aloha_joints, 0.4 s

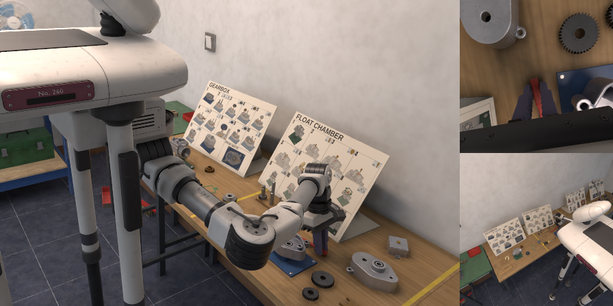R joints 87 80 -93 113 -113 97 111, 637 -281 21, 1 -24 -97, -100 -6 0, 15. Torso joints 669. Base. Camera -163 -848 753, 56 71 -43, 80 -60 6
[1.517, 1.394, -1.617, 1.964, -1.979, 1.687, 1.939, 0.13, 0.669, 0.000, 0.000, 0.000]

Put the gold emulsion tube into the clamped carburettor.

[1.516, 1.411, -1.592, 1.970, -1.954, 1.705, 1.939, 0.20, 0.669, 0.000, 0.000, 0.000]
